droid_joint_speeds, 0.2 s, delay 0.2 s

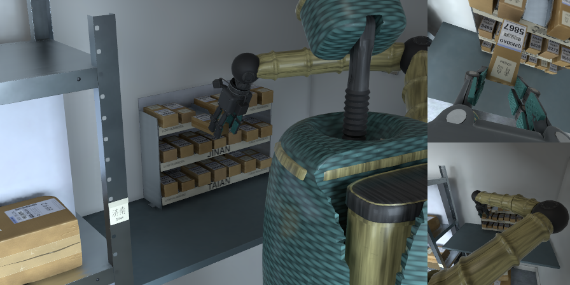R joints 114 41 76 113 -96 -71 62, 762 -82 319, 45 9 -89, 20 -98 0, 53. Torso joints 643. Base. Camera -758 665 910, 85 -40 -35, -43 -90 -1

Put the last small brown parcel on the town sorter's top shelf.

[0.03, 0.09, 0.01, -0.05, 0.06, -0.02, -0.16, 0.61, 0.000, 0.000, 0.000, 0.00]
